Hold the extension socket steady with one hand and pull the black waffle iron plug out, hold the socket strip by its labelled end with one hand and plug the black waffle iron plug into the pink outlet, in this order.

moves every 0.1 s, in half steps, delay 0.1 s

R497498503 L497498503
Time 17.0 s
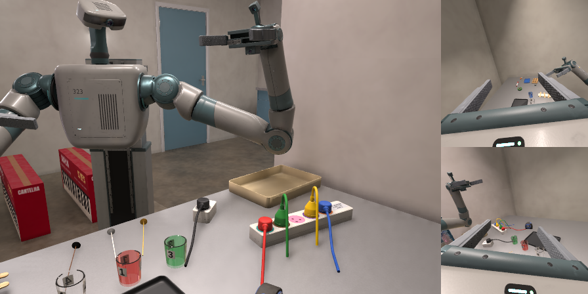C515 R397537405599507490488534407128e301591466 L500484453449507414415507551128e548561527

R505500506 L494506500501502499500
R518504508500502503493 L492518497505504493500
R542512516498502507500 L484542491511510488500
R568520525497504511494 L477566483517514480497
R589526533495504515500 L470590479521520476500
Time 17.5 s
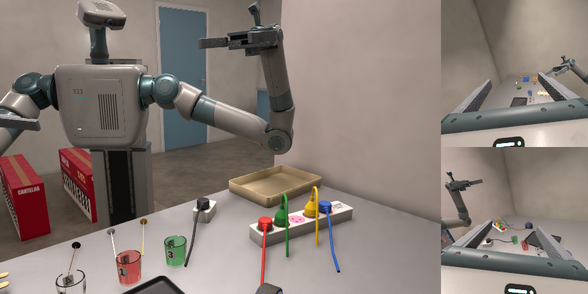C515 R399538406599508489487534407121e301591466 L500487452448510415416508553128e548562527

R603532540496506517493 L466604474524524470500
R608534543495506518500e556504488 L468612473524526470500
R608538546496508520494e563506489 L467616476524528467500
R608538548496508520500 L470618479523530469500
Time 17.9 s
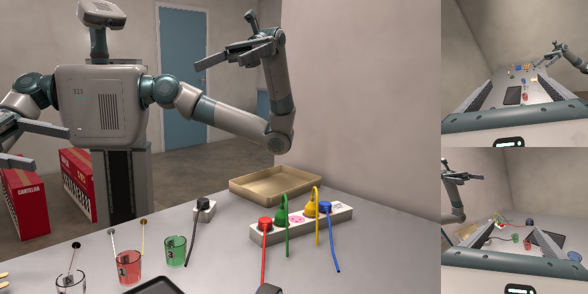C515 R414543411598517487482530406108e307592464 L495502448441528424424512564125e548562528

R606540553496510520494 L471618483523532469496
R603542555495510518500 L474618486523534472500
R602544557495512518494 L474616489523534472495
R597546558495514518500 L478616493521536473500
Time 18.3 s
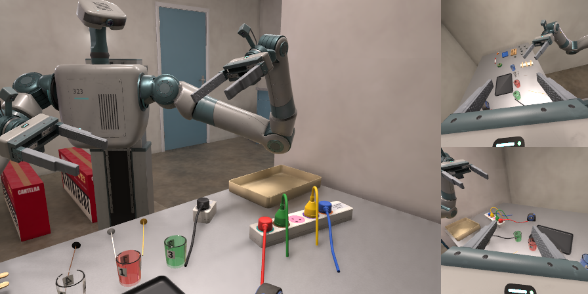C515 R433550420594528480473525407090e321593463 L490523444435549442441514579120e549560528

R596548562495516518494 L479616497520536471500
R590550564493516519500 L483618505520538474500
R588550569493516519494 L487618509518538476496
R582552571495518518500 L492618515517540477500
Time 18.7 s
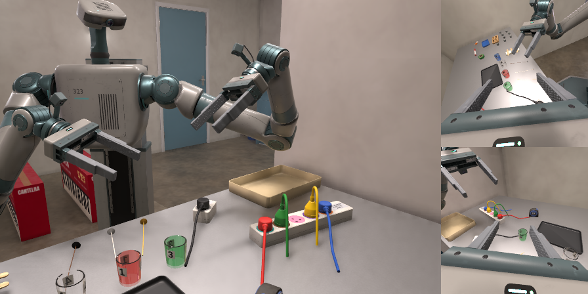C515 R449558429589536472463519409078e335596465 L487542443433564462460512591116e550558527

R579554574495520518495 L496616522515540478500
R576558576495522518500 L501618531514542480500
R572556578495522518494 L506618540512544484496e498508504
R565552573496520517500e574490511 L510608544511542488500e504498513
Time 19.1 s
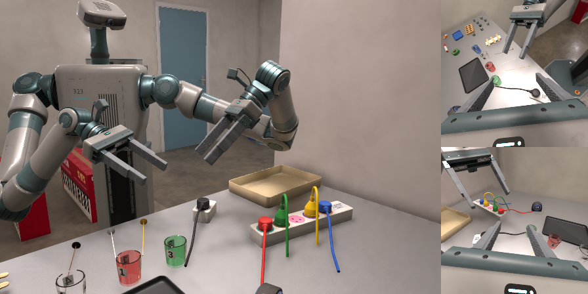C515 R462567440581544462452512413067e350599470 L487561446435574483482508598112e549560526

R556544565496518514500e534438454 L514592546509536492500e505496520
R545538556498514513500e505380401 L516576545507532493500e507488523
R538538552498514513495e507340381 L517572546506528495497e511482528
R541546555499516514500e536322393 L521576556506532497500e510488532
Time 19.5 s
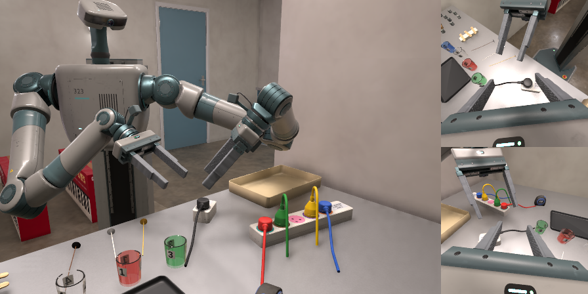C515 R470574450574548454444507418067e355592466 L489575452436577498501504600112e550559529

R542550559499518514500e569338427 L526580565504534499500e511486539
R538544555498516513500e578382465 L526568562504530502500e507494534
R529534541498512510500e567428491 L521550551504524502500
R514518525 L512528532
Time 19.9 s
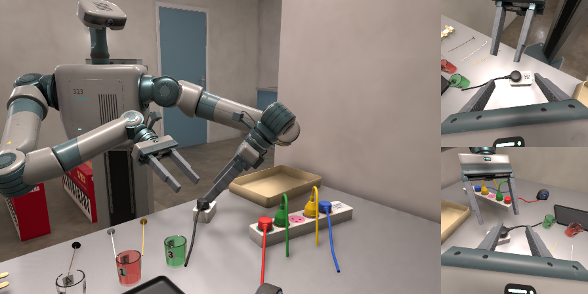C515 R478582459565553446436501424062e365565452 L493588462437577512519501598109e551556536

R505508512501502504497
R498502504501500501497
hold
hold
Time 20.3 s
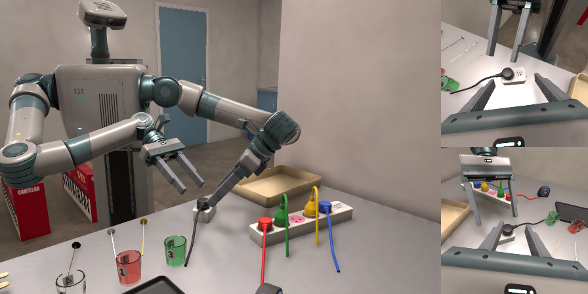C515 R479584461563554445434500425059e367563452 L495591465437576516524500597109e551556536

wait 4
R498496504 L497496503
R497496505 L496496504
R497494505
L496496504
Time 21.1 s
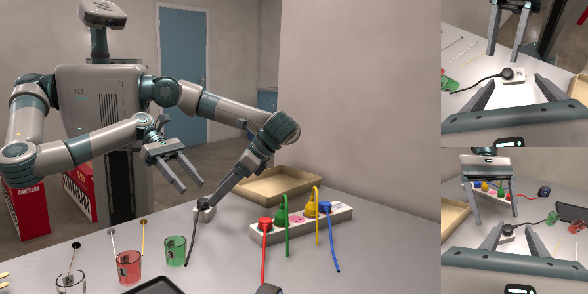C515 R479584461563554445434500425059e367563453 L495591465438576516524499597109e551556536

R497496503
hold
hold
R499500501 L497512500500502508494
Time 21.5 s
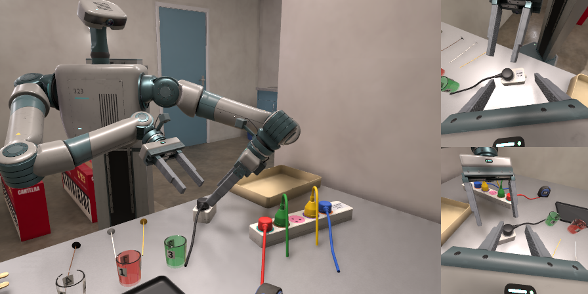C515 R479583461563554445434500425059e367563452 L494590465438576516524499597109e551556536

L494526500503504516490e493522495
R501502499 L487544501504506523500e488536492
R503502497500502500500 L480550502506506522500e484544491
R503502497 L468550507503504516500
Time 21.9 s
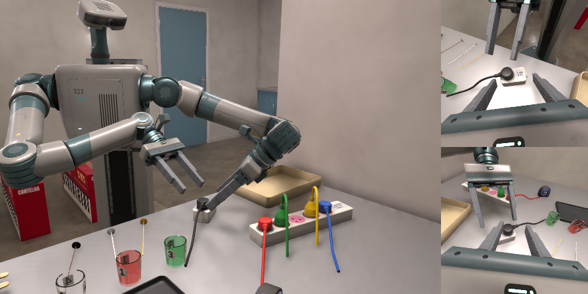C515 R480584461563554445434500425059e368564453 L493596465431570519526500596099e550561536

R503504497e504494499 L461546511
R503504497e504492499 L460540512
R503504497e503490497 L464532511499500501460
R504504496e504492499 L475520509500500500460
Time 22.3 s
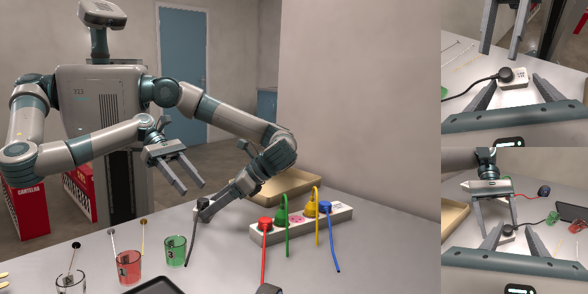C515 R480585460563554444434500425059e368563453 L488602466428567520527500596098e548565536

R504506496e504492499 L484510506500500500460
R504506496500502500500 L486510502499494499490
R504506496500502500497 L483510499500486500490
R504504496 L476510497500472500490
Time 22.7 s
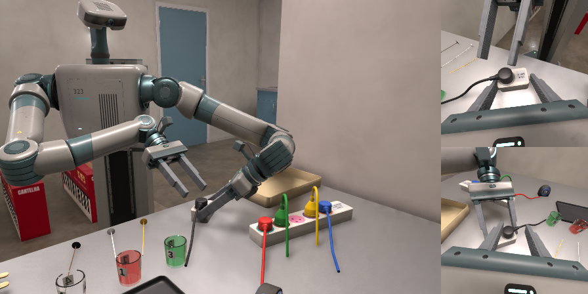C515 R481586460563554444433500425059e368562452 L486603466428567519526500596086e548567536

R504504496 L472510496500462500500
R503504495e503496500 L468510494499456499500
R502504496e506492500 L468510494499454499500
R500504497 L471510494499460499500
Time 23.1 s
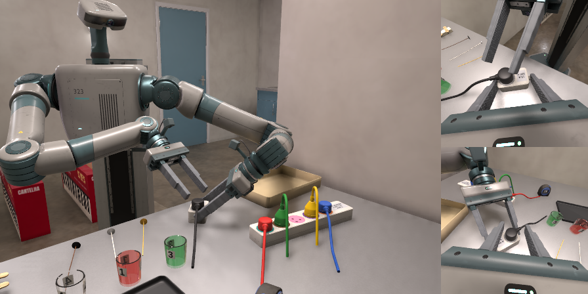C515 R482587459562554444433500426056e369562452 L482603465426567505508500600086e549566543

R501502499 L476510494499468499500
L483510496500480500500
R500500500
hold
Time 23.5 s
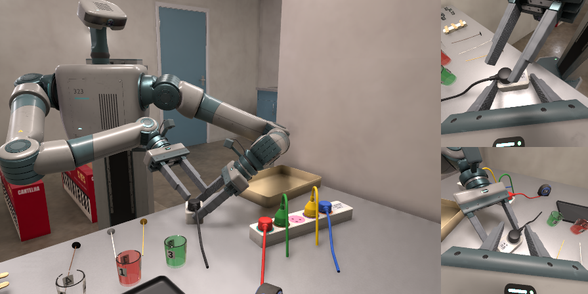C515 R482587458562554444433500426056e369561452 L479603464426566493491500600086e548567551

hold
hold
R495510497500502500493e500492497
R492524494501504501489e499482493
R492534494e499474490 L496510501499498499500
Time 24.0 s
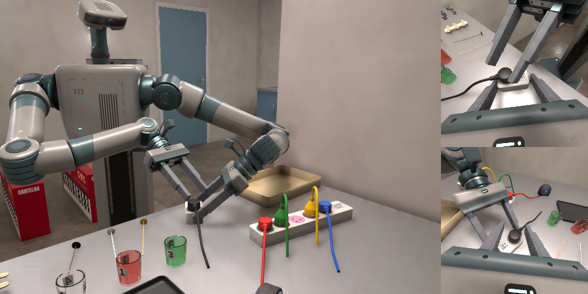C515 R482588458562554444433500426049e369561452 L479603464425566493490500600086e548567551

R493538495e502470490
R496534498e503472492
R499526501e505476493
R499516501e504484496
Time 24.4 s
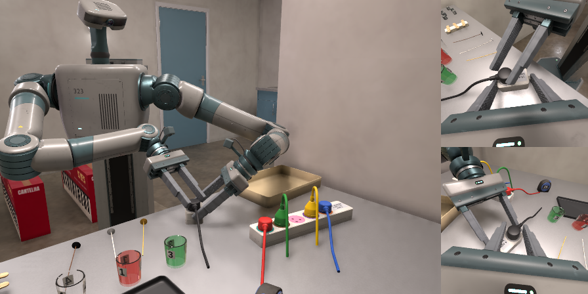C515 R481594457561555443432500427045e369557451 L479603464425566492490500600086e548567551

Re504492499
hold
R499498501500500500496
R499498501 L496510501
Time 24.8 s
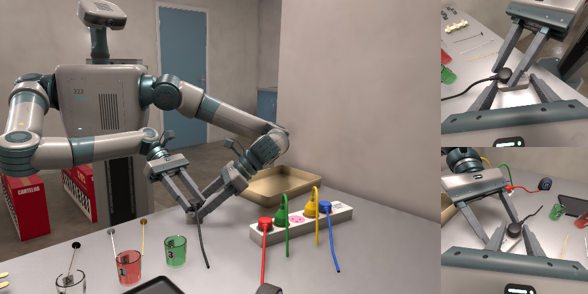C515 R482596457561555443432500427045e369555450 L479603464425566492490500600086e548567552

hold
hold
R499498501500500500460
hold
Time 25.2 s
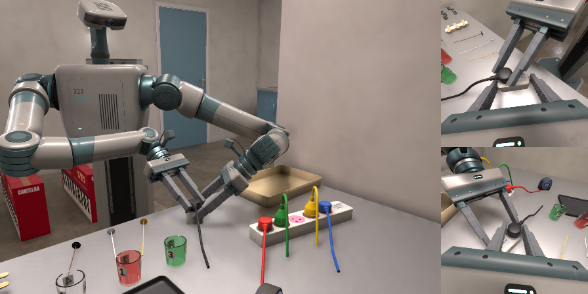C515 R482596457561555443432500427035e369555450 L479603464425566492490500599086e548567552

hold
R499494501 L496516501500500497500
R499488501 L496522501500500494500
R499482501 L496528501
R499476501 L497532503500498492500
R499470501
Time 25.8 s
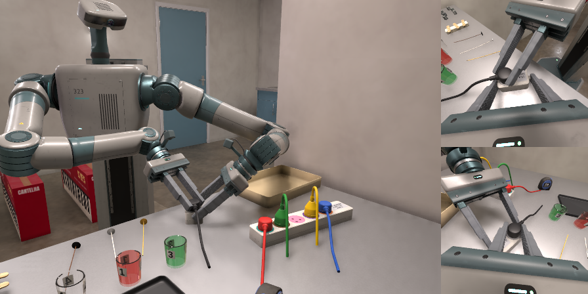C515 R482596457561556443432500427035e369555450 L479603464425566492490501600087e548567551

R500466503
R498458504 L498522504
R498452504 L497520505
R497448505 L497514505504502496500
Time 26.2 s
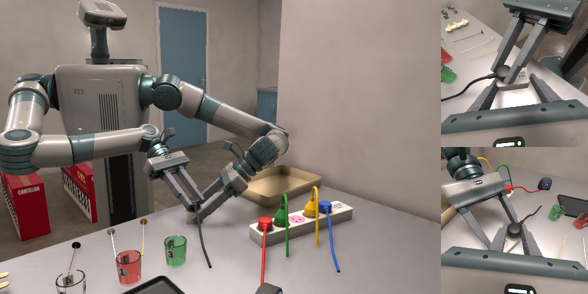C515 R482592457560556443432500427035e370552449 L479605463426567491489502599086e548567552

R496462504 L497502505500502500500
R497466500e503476495 L497496505
R499470501500500500500e504478496 L497490505
R497478503 L497488505
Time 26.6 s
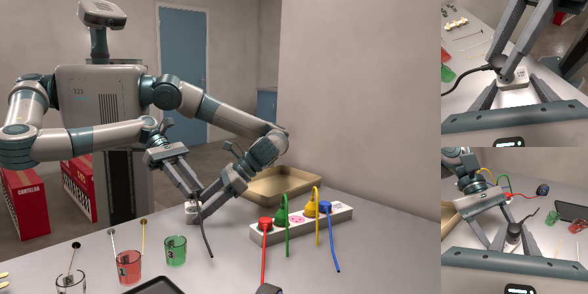C515 R482586457561555443432500427035e370550449 L479605464426567491489501599086e548568552

hold
hold
hold
hold
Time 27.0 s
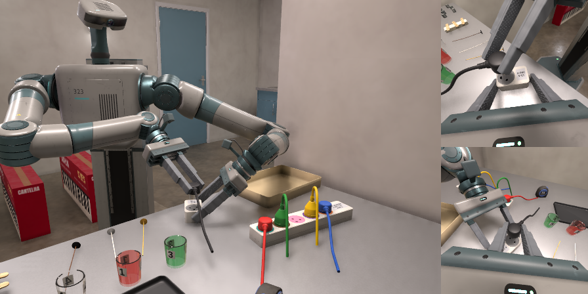C515 R482583457561555443432500427035e370548448 L479604464427567492490501599086e548567552

hold
hold
hold
R499500501
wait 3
L505498503501510501500
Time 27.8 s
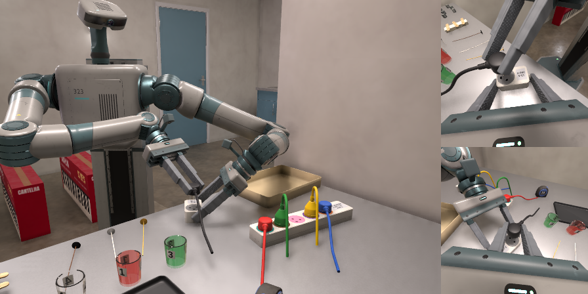C515 R482583457561555443432500427035e370548448 L479604464426567492490501599086e548567552

L514500506501520501500
L524502508500534500500
L531506510500540500500
L531504510500542500500
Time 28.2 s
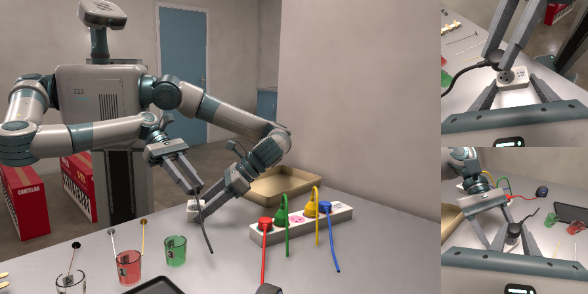C515 R482583457561555443432500427035e370548448 L481604465426567501501500600086e548566548

L529502509500536500516
L519500507500526500500
hold
hold
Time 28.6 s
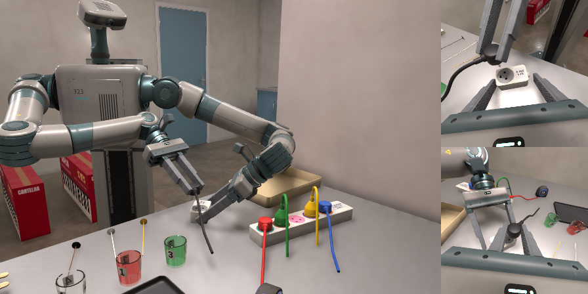C515 R482583457561555443432500427035e370548448 L486605466427566515520500598102e549565539

L500496503
L507488502499500499500
L517474498
L536452495
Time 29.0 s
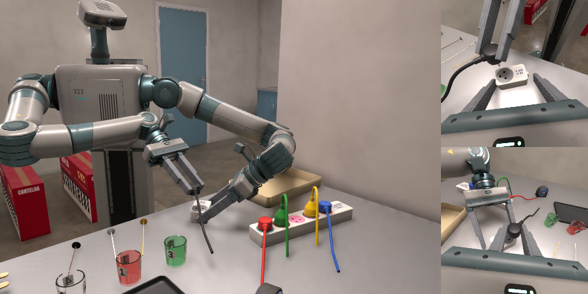C515 R482583457561555443432500427035e370548448 L487604466427567515521500598102e549564539

L551430492500498500497
L569414490502494496500
L578402492505490493500
L590396492508482488500
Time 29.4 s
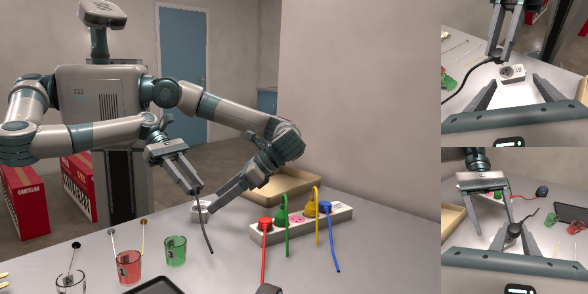C515 R482583457561555443432500427035e370548448 L497592464428568514518499598099e552556539

L595392495511476482500
L601394499514472477500
L606398499516470475496
L613406503516468473500
